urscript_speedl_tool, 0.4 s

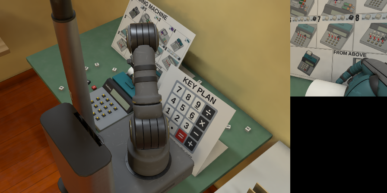R -22 1024 1046, -53 67 53, 80 17 58, 32, tips 11 8 104, 12 67 105, 5 38 53. Base. Camera 1101, 1 75 66, 100 -1 0

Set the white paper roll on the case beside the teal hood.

speedl(in_tool([0.000, 0.000, 0.000, 0.00, 0.00, 0.00]), a=5)
rq_move(131)
set_thumb([0.002, -0.011, 0.000])
set_index([0.000, 0.018, 0.001])
set_middle([0.000, -0.003, 0.010])
set_base([0.000, 0.000, 0.000])
